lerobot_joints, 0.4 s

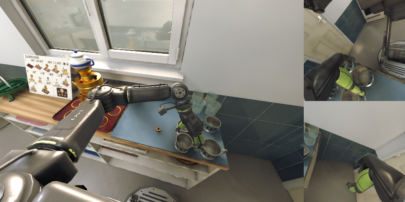R joints 125 92 -84 124 79 -105 53, 341 -442 302, -1 -1 -100, 88 -48 0, 38, tips 15 10 124, 15 84 125, 6 43 74, -10 40 66, -22 39 60. L joints 79 14 -82 91 109 -73 -55, 364 -76 99, 0 0 -100, 61 80 0, 96, tips 15 10 124, 24 -103 125, 6 -104 125, -10 -40 66, -22 -39 59. Torso joints 329. Base. Head 14 43. Camera 102 18 543, 71 18 -68, 25 -97 0
{"right_j1.pos": 124.6, "right_j2.pos": 92.5, "right_j3.pos": -84.3, "right_j4.pos": 124.0, "right_j5.pos": 78.8, "right_j6.pos": -104.8, "right_j7.pos": 52.5, "right_grip.pos": 39, "right_thumb_x.pos": 15.5, "right_thumb_y.pos": 10.4, "right_thumb_z.pos": 124.0, "right_index_x.pos": 15.2, "right_index_y.pos": 83.5, "right_index_z.pos": 125.2, "right_middle_x.pos": 6.3, "right_middle_y.pos": 43.2, "right_middle_z.pos": 74.4, "right_ring_x.pos": -9.9, "right_ring_y.pos": 40.4, "right_ring_z.pos": 66.1, "right_little_x.pos": -21.6, "right_little_y.pos": 39.3, "right_little_z.pos": 59.8, "left_j1.pos": 79.1, "left_j2.pos": 14.3, "left_j3.pos": -81.9, "left_j4.pos": 91.3, "left_j5.pos": 109.0, "left_j6.pos": -72.6, "left_j7.pos": -54.8, "left_grip.pos": 100, "left_thumb_x.pos": 15.3, "left_thumb_y.pos": 9.6, "left_thumb_z.pos": 123.9, "left_index_x.pos": 24.2, "left_index_y.pos": -103.3, "left_index_z.pos": 124.9, "left_middle_x.pos": 6.2, "left_middle_y.pos": -103.8, "left_middle_z.pos": 125.4, "left_ring_x.pos": -9.8, "left_ring_y.pos": -40.0, "left_ring_z.pos": 66.2, "left_little_x.pos": -21.6, "left_little_y.pos": -39.0, "left_little_z.pos": 59.4, "t1.pos": 328.5, "forward.pos": 0.0, "left.pos": 0.0, "turn_left.pos": 0.0, "pan.pos": 14.3, "tilt.pos": 42.9}

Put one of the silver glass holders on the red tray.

{"right_j1.pos": 124.5, "right_j2.pos": 92.6, "right_j3.pos": -84.4, "right_j4.pos": 124.2, "right_j5.pos": 78.7, "right_j6.pos": -104.7, "right_j7.pos": 52.5, "right_grip.pos": 40, "right_thumb_x.pos": 15.4, "right_thumb_y.pos": 10.5, "right_thumb_z.pos": 124.0, "right_index_x.pos": 15.4, "right_index_y.pos": 83.2, "right_index_z.pos": 125.2, "right_middle_x.pos": 6.4, "right_middle_y.pos": 43.2, "right_middle_z.pos": 74.6, "right_ring_x.pos": -9.9, "right_ring_y.pos": 40.5, "right_ring_z.pos": 65.6, "right_little_x.pos": -21.4, "right_little_y.pos": 39.3, "right_little_z.pos": 59.9, "left_j1.pos": 78.7, "left_j2.pos": 14.8, "left_j3.pos": -83.7, "left_j4.pos": 90.8, "left_j5.pos": 109.3, "left_j6.pos": -71.5, "left_j7.pos": -56.8, "left_grip.pos": 89, "left_thumb_x.pos": 15.3, "left_thumb_y.pos": 3.6, "left_thumb_z.pos": 124.9, "left_index_x.pos": 24.2, "left_index_y.pos": -96.3, "left_index_z.pos": 125.9, "left_middle_x.pos": 6.2, "left_middle_y.pos": -98.8, "left_middle_z.pos": 125.4, "left_ring_x.pos": -9.9, "left_ring_y.pos": -40.0, "left_ring_z.pos": 65.6, "left_little_x.pos": -21.4, "left_little_y.pos": -38.9, "left_little_z.pos": 59.4, "t1.pos": 329.4, "forward.pos": 0.0, "left.pos": 0.1, "turn_left.pos": 0.0, "pan.pos": 14.2, "tilt.pos": 42.9}
